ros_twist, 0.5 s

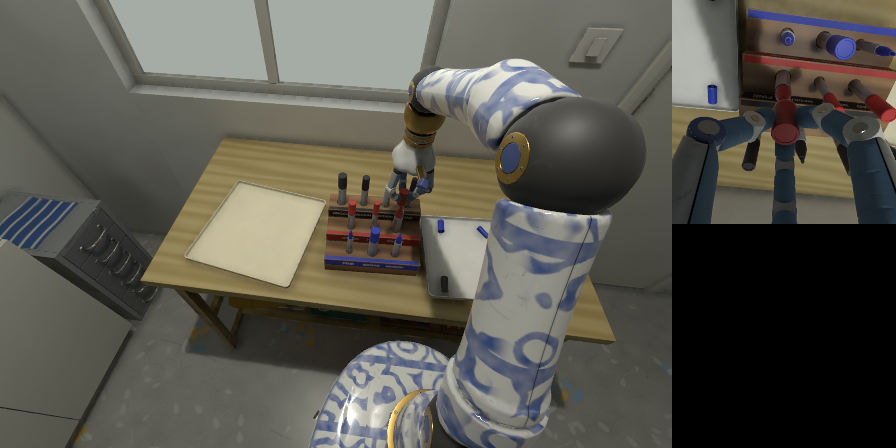R 530 67 229, -1 0 -100, 35 94 0, 18, tips 0 -16 146, 16 9 146, -13 9 147. Base. Camera 14 161 751, 61 8 -79, 13 -99 0

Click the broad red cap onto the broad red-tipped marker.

twist: {linear: {x: 0.001, y: -0.003, z: -0.034}, angular: {x: 0.00, y: 0.00, z: 0.00}}
gripper: {position: 0.003}
thumb: {thumb_x: 0.000, thumb_y: 0.000, thumb_z: 0.000}
index: {index_x: 0.000, index_y: 0.000, index_z: 0.000}
middle: {middle_x: 0.000, middle_y: 0.000, middle_z: 0.000}
cmd_vel: {linear: {x: 0.000, y: 0.000}, angular: {z: 0.000}}
